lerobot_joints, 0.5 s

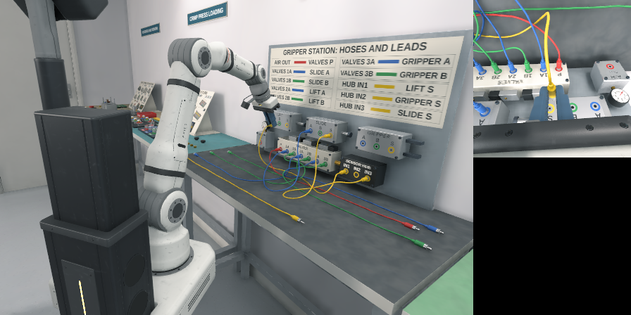R joints 11 15 88 -13 50 27, 650 -157 190, 42 -26 -87, 53 85 0, 11. Torso joints 345. Base. Camera -528 -422 408, 90 32 -30, 34 -94 2
{"j1.pos": 11.3, "j2.pos": 14.6, "j3.pos": 88.5, "j4.pos": -13.0, "j5.pos": 49.7, "j6.pos": 26.8, "grip.pos": 10, "t1.pos": 344.7, "forward.pos": 0.0, "left.pos": 0.0, "turn_left.pos": 0.0}

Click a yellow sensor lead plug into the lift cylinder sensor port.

{"j1.pos": 12.7, "j2.pos": 19.4, "j3.pos": 83.3, "j4.pos": -14.3, "j5.pos": 50.2, "j6.pos": 29.2, "grip.pos": 0, "t1.pos": 344.7, "forward.pos": 0.0, "left.pos": 0.0, "turn_left.pos": 0.0}
